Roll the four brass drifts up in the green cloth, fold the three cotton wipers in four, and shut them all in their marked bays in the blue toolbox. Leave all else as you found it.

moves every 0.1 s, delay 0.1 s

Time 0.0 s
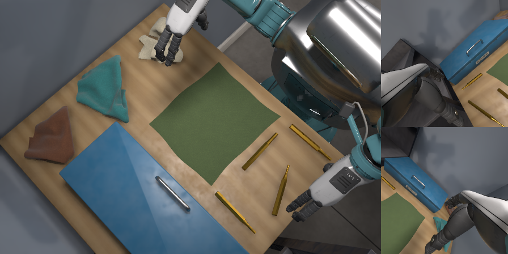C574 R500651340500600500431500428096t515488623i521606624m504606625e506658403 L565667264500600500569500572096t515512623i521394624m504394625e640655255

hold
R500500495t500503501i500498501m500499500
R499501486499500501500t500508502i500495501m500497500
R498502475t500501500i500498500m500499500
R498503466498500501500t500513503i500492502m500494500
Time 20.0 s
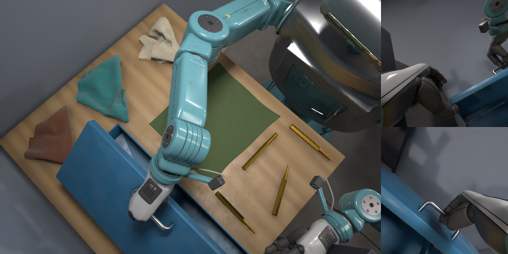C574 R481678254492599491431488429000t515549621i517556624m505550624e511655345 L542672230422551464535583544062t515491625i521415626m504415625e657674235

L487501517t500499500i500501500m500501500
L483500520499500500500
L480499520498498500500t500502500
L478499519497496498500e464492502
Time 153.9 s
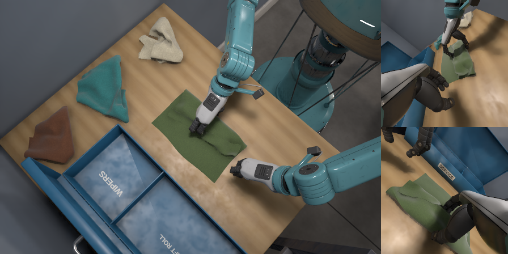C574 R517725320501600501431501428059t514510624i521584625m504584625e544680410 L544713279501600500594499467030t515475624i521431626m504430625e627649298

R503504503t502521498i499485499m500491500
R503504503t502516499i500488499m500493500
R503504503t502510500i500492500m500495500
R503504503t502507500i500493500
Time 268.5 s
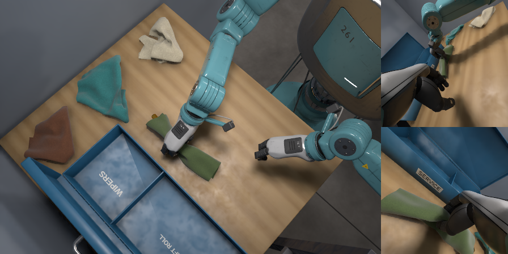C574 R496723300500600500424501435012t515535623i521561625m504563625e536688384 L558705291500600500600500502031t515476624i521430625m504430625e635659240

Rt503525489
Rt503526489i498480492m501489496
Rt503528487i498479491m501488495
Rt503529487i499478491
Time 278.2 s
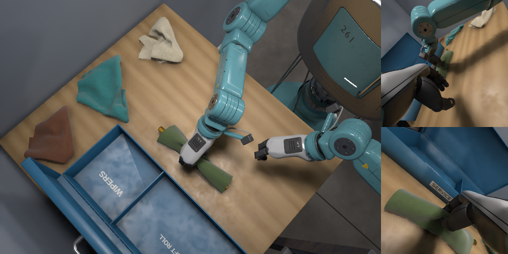C574 R506721291501600501424501435000t516541624i523554626m505552624e540688377 L558705291500600500600500502031t515476624i521430625m504430625e635659240

Rt499494500i499506500m499508501
Rt500491500i496508500m500508501
Rt500490502i498507500m500507502
Rt500492501i498504500m500502501
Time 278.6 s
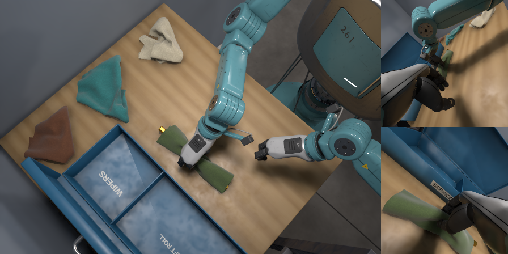C574 R507722291501600501424501435012t515534624i522560625m504561625e540688377 L558705291500600500600500502031t515476624i521430625m504430625e635659240

Rt500496501i499501500
Ri500502500m500502500
Rt500498500i501503500m500503499
hold
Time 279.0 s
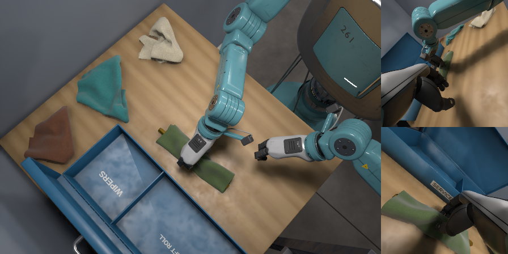C574 R507722291501600501424501435018t515530625i521563625m504563626e540688377 L558705291500600500600500502031t515476624i521430625m504430625e635659240

Rt500499500i500502500m500502500
Rt500499500i500502500m500502500
Rt501496500i500504500m500505500
R500499500i500504500m500504500
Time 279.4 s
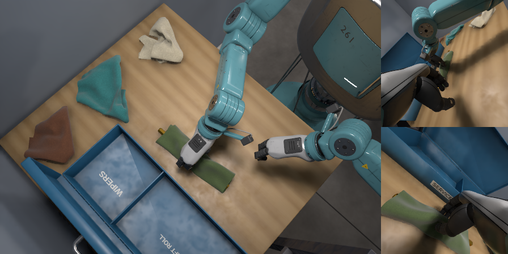C574 R507722291501600501424501435023t515528625i521566625m504566625e540688377 L558705291500600500600500502031t515476624i521430625m504430625e635659240

hold
Rt500499500
hold
Rt500498500i500502500m500502500
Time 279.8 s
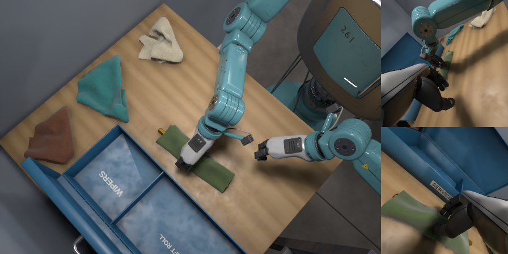C574 R507722291501600501424501435029t515525625i521569625m504569625e540688377 L558705291500600500600500502031t515476624i521430625m504430625e635659240

R500499500t500496500i500504500m500504500
R500498500t500498500i500502500m500502500
R500497500t500494500i500506500m500506500
R500496500t500498500i500502500m500502500
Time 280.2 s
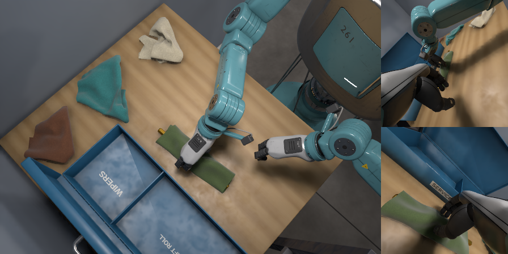C574 R507721291501600501424501435035t515522625i521572625m504572625e540688377 L558705291500600500600500502031t515476624i521430625m504430625e635659240

R500494500t500494500i500506500m500506500
R500492500
R500489500i500503500
R500487500
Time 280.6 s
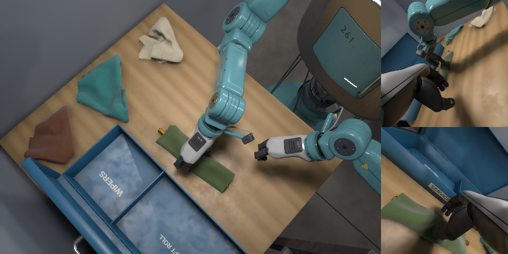C574 R506718291501600501424501435046t515517625i521578625m504578625e539687376 L558705291500600500600500502031t515476624i521430625m504430625e635659240

R500485500
R500485500
R501490500
hold
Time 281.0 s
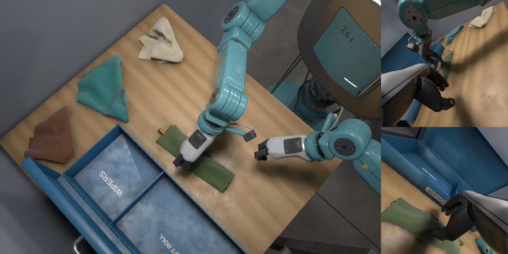C574 R507712291501600501424501435047t515516625i521578625m504578625e538686375 L558705291500600500600500502031t515476624i521430625m504430625e635659240

R500500500
hold
R499500500 Lt500501500m500499500
R497499505499497501500 L497501499500501501500
R494497511498493502500 L494502498500502502500i500499500
R491496518497490503500 L491503496500503504500t500501500m500499500
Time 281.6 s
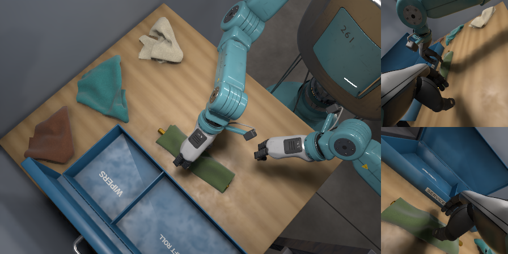C574 R506712292500600500426500432047t515516625i521578625m504578625e537686378 L557705291499600500600501501032t515477624i521430625m504430625e635659240

R489496522496487504500e487505534 L489504495500503505500t500502500i500498500m500499500
R488496523495485504500 L488504495500504505500m500499500
R488497524494485504500 L488504495500504505500m500498500
R488497523494485503500 L488504495500504506500i500499500
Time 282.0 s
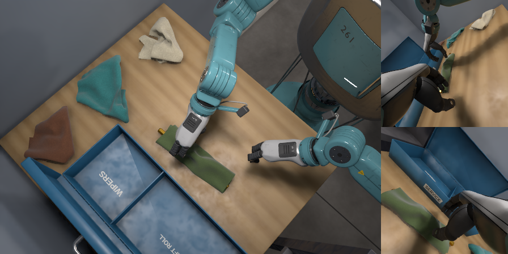C574 R501710301494600493441491420047t515516625i521578625m504578625e532689393 L552706289492600500600508495035t515478624i521428625m504428625e636661241

R489498522494485503500 L488505494500504506500t500502500i500499500m500498500
R489498522493485503500 L488504494501504505500i500499500
R489499521493486503500 L488504494501504505500i500498500m500499500
R489500520493486502500 L488505495501504506500m500499500
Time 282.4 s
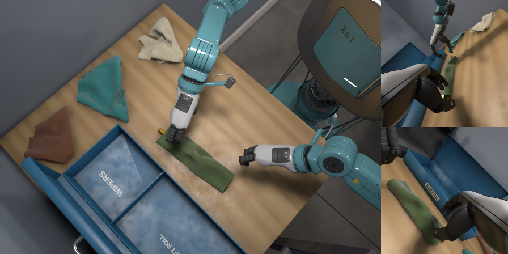C574 R496709311492598482461480410047t515516625i521578625m504578625e530689408 L546708287485599501598515489038t515480624i521427625m504426625e637662241

R491501519492486502500 L488505495501504506500t501502500i500498500m500499500
R491502519492486502500 L488504494501503505500m500499500
R490502518492486502500 L487504494500504505500i500499500m500498500
R490502518492486501500 L487505495501504506500t500501500i500499500
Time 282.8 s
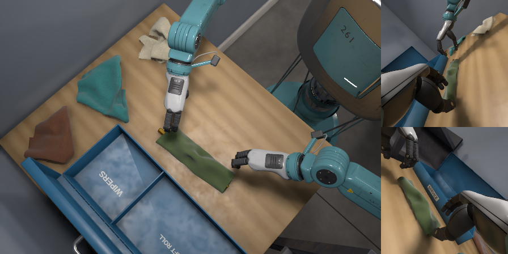C574 R492709318493595470481469407047t515516625i521578625m504578625e529687419 L541710284477597504596523484041t515481624i521425625m504425625e638664241

R491503517492486500500 L488505495501504506500t500502500i500498500m500498500
R491504516491486500500 L488504495501504505500i500499500
R492505516491486500500 L488504495501504505500t500502500i500498500m500499500
R492505515491486500500 L487505494501504505500i500499500
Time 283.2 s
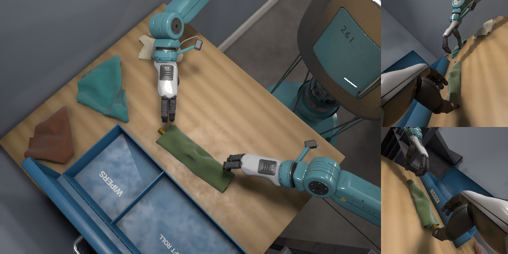C574 R489710325500590457500457410047t515516625i521578625m504578625e530687422 L535712282470595507593531479044t515483624i521424625m504423626e636665242

R492505514491486499500t500499500i500501500 L488505494502504505500t500502500m500499500
R493505512491488499500 L489504495502503505500t500501500i500499500
R494505509492490499500 L491503496501503504500t500501500m500499500
R496505507495492499500 L493502497501502503500
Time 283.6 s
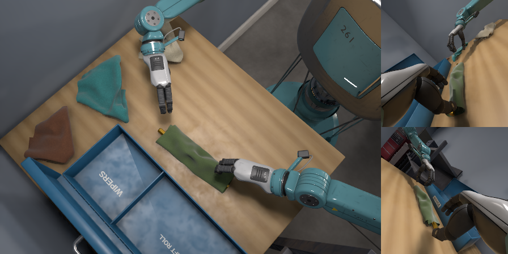C574 R486712330510584446515445418048t515515625i521578625m504578625e529687418 L530714280464593511589538475047t515484624i521422625m504422626e634664242

R498503505497494499500 L494501497500501503500
R499501503498497500500
hold
hold
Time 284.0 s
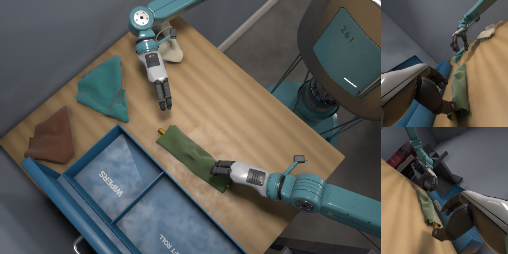C574 R485713332515581443521441422048t515515625i521578625m504578625e528686416 L528714279461591511587541473047t515484624i521422625m504422626e634664243

B500499501
B503492511
B507481528
R498501500 B512470544
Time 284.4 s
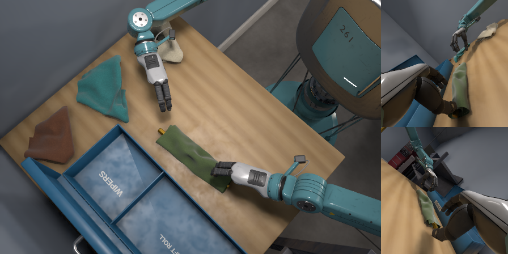C574 R484713328517581444524441423048t515515625i521578625m504578625e523687414 L529714277460591510588541477047t515484624i521422625m504422626e635664245

L498501501 B514464552
B514464552
B511470543
B507481527
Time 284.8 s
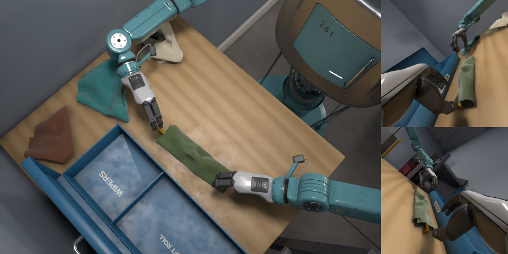C574 R477713315525581447535441427048t515515625i521578625m504578625e504686405 L529714272459591504591541490047t515484624i521422625m504422626e640665256

hold
hold
hold
hold
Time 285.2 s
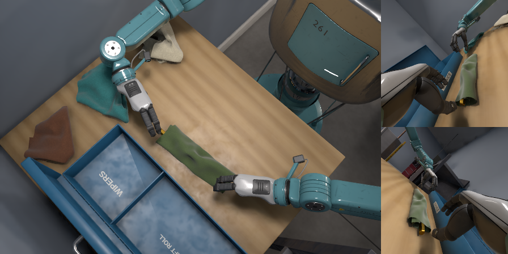C574 R477713313526581447537441428048t515515625i521578625m504578625e502686404 L530714271459591503591541492047t515484624i521422625m504422626e641664257

hold
hold
hold
R500502500 L499502499
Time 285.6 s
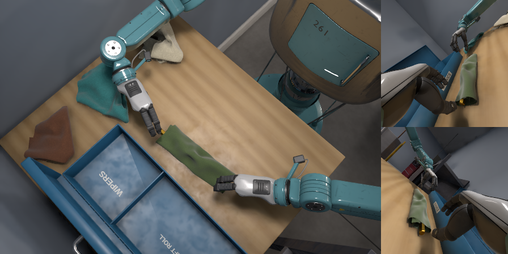C574 R477713313526581447537441428048t515515625i521578625m504578625e502686404 L530714271459591503591541492047t515484624i521422625m504422626e641665257

R501505501 L498505499500501501500
R502509501500499500500 L496508499501502502500
R502511500499499499500 L495510499501503503500
R503512500499499499500 L495512499501503503500
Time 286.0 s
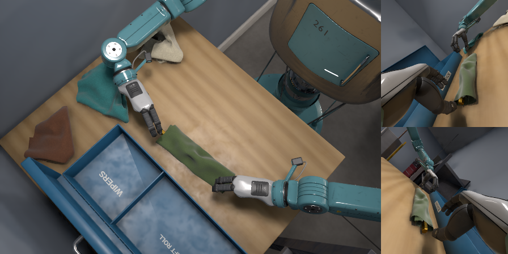C574 R478716313527580447537441429048t515515625i521578625m504578625e503687403 L528717270457590505590543490047t515484624i521422625m504422626e639664257

R503512500499498499500 L495511499500503503500
R504510499 L495510501500503502500
R504508498499499500500 L495508501500503502500
R503507498499499500500 L497506501500503501500
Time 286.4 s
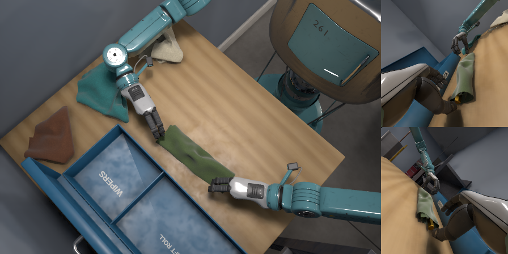C574 R479720313529579447538439430048t515515625i521578625m504578625e504688401 L526722270454589507588546486048t515484624i521422625m504422626e634661256

R502505499499499499500 L498504501500502501500
hold
hold
hold
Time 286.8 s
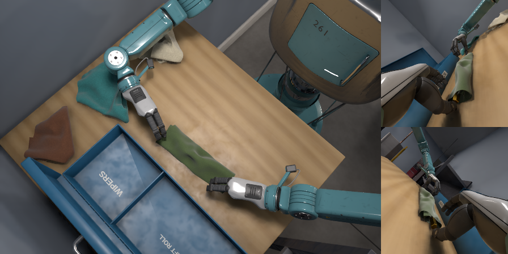C574 R480722313530579446538438431048t515515625i521578625m504578625e505689400 L525723271453588508587547485048t515484624i521422625m504422626e632659256

R500500499 L500500501
R501500498 L499501501500501500500
R503500497500499501500 L498500502500502500500
R504500496 L497500503500502501500
R504499496 L497500503500502501500
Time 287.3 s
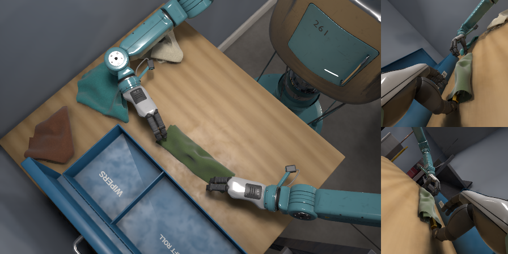C574 R481722312530579446539439431048t515515625i521578625m504578625e505689399 L525723271453588509586547483048t515485624i521422625m504422626e630657256

R504500496 L498500503501502501500
R504500496500499500500 L497499503501502501500
R504500496 L497500503500503501500
R505500496 L498500503500503501500
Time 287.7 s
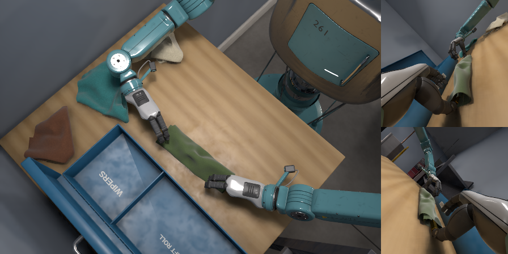C574 R482722310530579447540439432049t515514625i521578625m504578625e505689399 L524723273452587511585549481049t515486624i521422625m504422626e626654256

R505500496 L497500503500502501500
R506500495t501503500 L497500504501502501500
R507501494500499499500t502505500 L496500505501502501500t503496500
R507502494t503507500 L496500505501503502500t504494500
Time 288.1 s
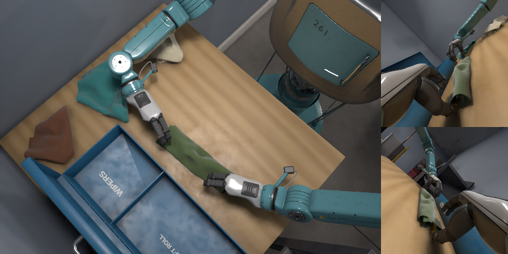C574 R483721309530579447540439431054t512510624i521578625m504578625e505689398 L523722274452587513584550478053t512489624i521422625m504422626e624652257

R500500500500500500500t505509500 L500500500500500500500
R499501501t506512500 L501501499500499500500t506490501
R500501500499500499500t506512499 Lt506489500
hold
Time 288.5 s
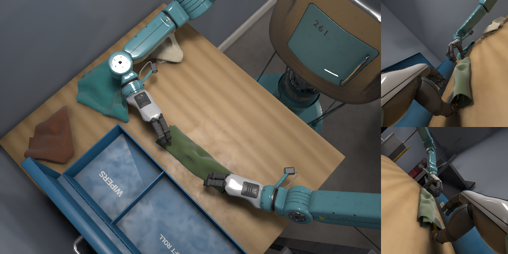C574 R483721309529580448540440431051t514512624i521578625m504578625e505689399 L524722273452587512584550477051t513488624i521422625m504422626e625652257

Rt505510499 Lt505490500
Rt504510499
R503500498 Lt506490500
R503500498499499499500t504511499 L498500503501501501500
